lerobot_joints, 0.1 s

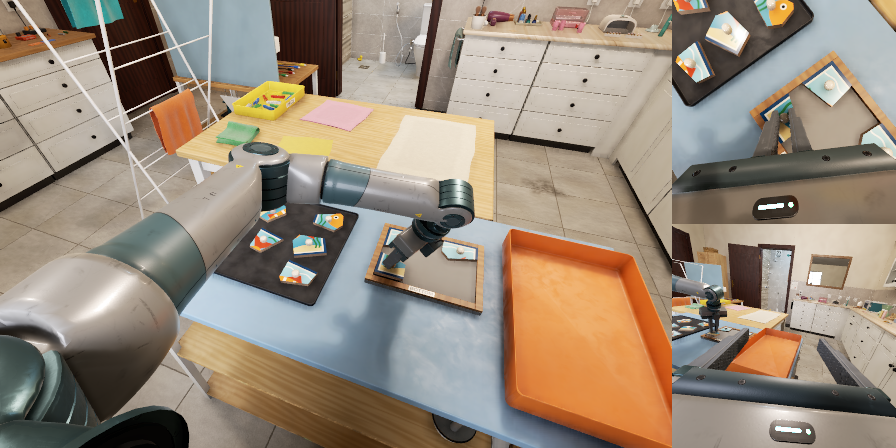R joints -44 24 66 141 112 -48 138, 339 -451 272, 93 36 -7, 36 -93 -3, 128. L joints 78 19 -93 91 -116 101 140, 644 133 47, 14 36 -92, 93 -38 0, 18. Torso joints 705. Base. Head 26 43. Camera 128 35 636, 66 32 -68, 44 -90 0
{"right_j1.pos": -44.3, "right_j2.pos": 23.7, "right_j3.pos": 66.2, "right_j4.pos": 140.7, "right_j5.pos": 112.1, "right_j6.pos": -48.1, "right_j7.pos": 138.5, "right_grip.pos": 100, "left_j1.pos": 77.9, "left_j2.pos": 19.4, "left_j3.pos": -92.8, "left_j4.pos": 91.4, "left_j5.pos": -116.2, "left_j6.pos": 101.3, "left_j7.pos": 140.1, "left_grip.pos": 14, "t1.pos": 705.2, "forward.pos": 0.0, "left.pos": 0.0, "turn_left.pos": 0.0, "pan.pos": 25.9, "tilt.pos": 42.6}

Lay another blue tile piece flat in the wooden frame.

{"right_j1.pos": -44.3, "right_j2.pos": 23.7, "right_j3.pos": 66.2, "right_j4.pos": 140.7, "right_j5.pos": 112.1, "right_j6.pos": -48.1, "right_j7.pos": 138.5, "right_grip.pos": 100, "left_j1.pos": 77.3, "left_j2.pos": 19.6, "left_j3.pos": -93.1, "left_j4.pos": 91.6, "left_j5.pos": -116.7, "left_j6.pos": 100.9, "left_j7.pos": 140.3, "left_grip.pos": 0, "t1.pos": 705.2, "forward.pos": 0.0, "left.pos": 0.0, "turn_left.pos": 0.0, "pan.pos": 25.8, "tilt.pos": 42.6}
